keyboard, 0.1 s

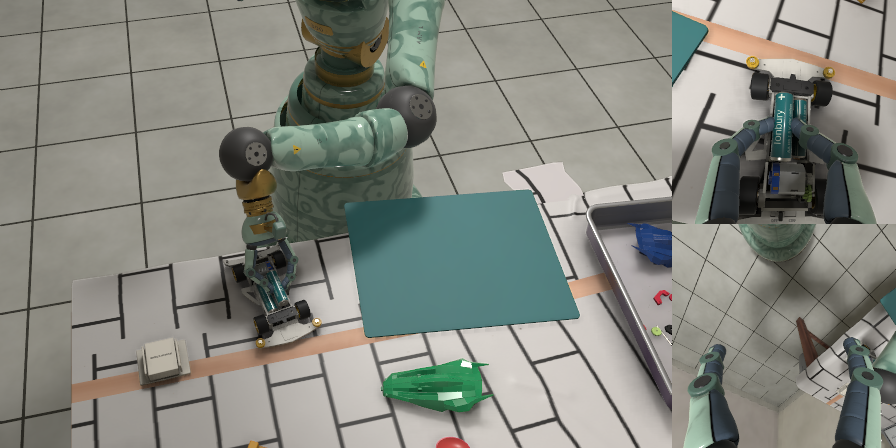R -159 528 853, 0 100 0, 81 0 -59, 83, tips 0 -50 96, 0 49 97. L -65 753 516, 21 76 -61, -90 -9 -42, 8, tips 0 9 96, 0 -10 96. Camera 1534, 1 77 64, 100 -2 0

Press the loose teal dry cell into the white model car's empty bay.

L> f1 x8
